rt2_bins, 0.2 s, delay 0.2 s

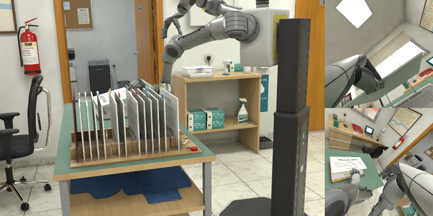R 557 76 1283, 0 0 -100, 100 0 0, 104, tips 9 -10 133, 25 112 135, 7 113 135, -11 113 131. L 769 240 972, 55 73 -40, -24 -32 -92, 0, tips 17 -42 134, 18 -57 135, 7 -49 68, -11 -46 60. Base. Camera -584 1764 1333, 57 -79 -23, -81 -58 -3

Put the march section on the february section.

0 128 128 128 128 128 128 0 128 128 128 128 128 128 128 128 128 128 128 128 128 129 116 118 136 128 255 128 128 128 128 128 128 128 128 128 128 128 128 128 128 128
